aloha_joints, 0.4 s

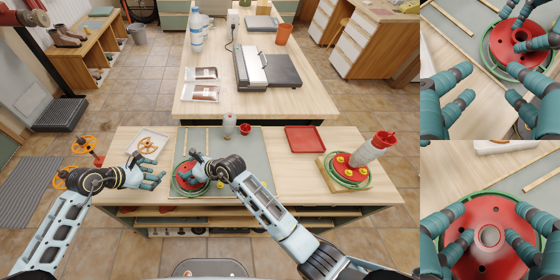R joints 8 6 -39 95 -153 55 -114, 453 78 73, 37 61 -70, 86 -52 0, 54, tips 19 -35 131, 19 35 131, -19 24 132, -19 -25 133. L joints -19 29 0 122 -127 62 -128, 421 190 112, 48 -52 -71, -74 -67 -1, 36, tips 19 26 131, 19 -26 131, -19 -26 131, -19 26 132. Torso joints 792. Base. Head 0 53. Camera 126 2 685, 61 0 -80, 0 -100 0
[-0.337, 0.503, 0.006, 2.129, -2.209, 1.077, -2.235, 0.32, 0.019, 0.026, 0.131, 0.019, -0.026, 0.131, -0.019, -0.026, 0.131, -0.019, 0.026, 0.132, 0.147, 0.106, -0.675, 1.664, -2.670, 0.966, -1.984, 0.48, 0.019, -0.035, 0.131, 0.019, 0.035, 0.131, -0.019, 0.024, 0.132, -0.019, -0.025, 0.133, 0.792, 0.000, 0.000, 0.000, -0.001, 0.920]

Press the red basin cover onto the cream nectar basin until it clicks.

[-0.336, 0.504, 0.006, 2.128, -2.207, 1.078, -2.235, 0.32, 0.019, 0.026, 0.131, 0.019, -0.026, 0.131, -0.019, -0.026, 0.131, -0.019, 0.026, 0.131, 0.142, 0.101, -0.668, 1.686, -2.678, 0.989, -1.980, 0.48, 0.019, -0.035, 0.131, 0.019, 0.036, 0.131, -0.019, 0.010, 0.129, -0.019, -0.012, 0.130, 0.793, 0.000, 0.000, 0.000, -0.001, 0.920]
